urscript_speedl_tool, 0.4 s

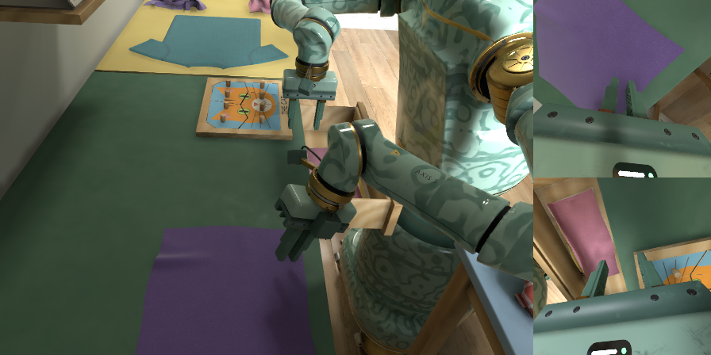R 111 493 776, -1 100 -1, -100 -1 -2, 48. L 62 512 415, -37 92 -13, 88 39 29, 14. Base. Camera 1307, 3 65 76, 100 -5 0

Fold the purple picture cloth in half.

speedl(in_tool([0.000, 0.000, 0.000, 0.00, 0.00, 0.00]), a=5) # right
rq_move(145) # right
speedl(in_tool([0.055, -0.059, 0.013, -0.42, 0.06, 0.27]), a=5) # left
rq_move(218) # left
set_base([0.000, 0.000, 0.000])
